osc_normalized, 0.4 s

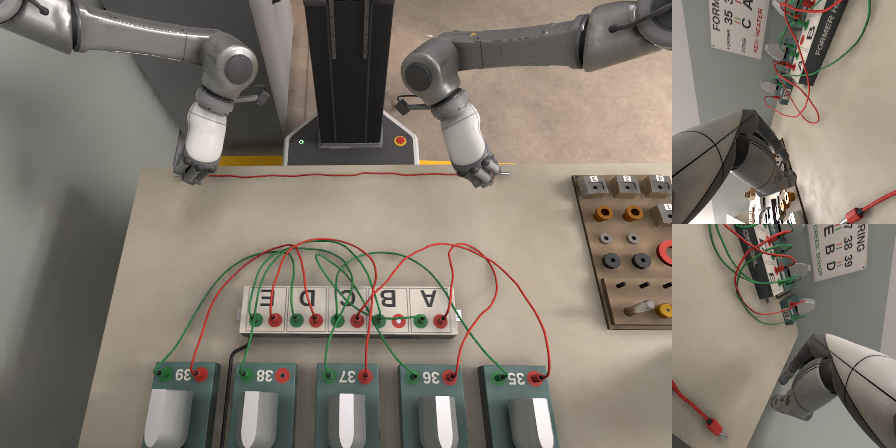R 458 -312 127, 1 -64 -77, 100 5 -3, 8, tips 16 33 134, 16 68 135, 7 47 81, -11 43 72. L 467 263 125, 1 66 -75, -100 -4 -4, 8, tips 16 -33 134, 17 -68 136, 7 -47 80, -11 -43 71. Base. Camera 888 8 844, -40 -4 -92, -1 100 -4

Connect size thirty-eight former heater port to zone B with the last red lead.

[-0.254, -0.145, -0.288, -0.253, -0.039, -0.058, 0.84, 0.000, 0.000, 0.000, 0.000, 0.000, 0.000, 0.000, 0.000, 0.000, 0.000, 0.000, 0.000, -0.286, 0.174, -0.283, 0.229, 0.043, -0.046, 0.85, 0.000, 0.000, 0.000, 0.000, 0.000, 0.000, 0.000, 0.000, 0.000, 0.000, 0.000, 0.000, 0.000, 0.000, 0.000]
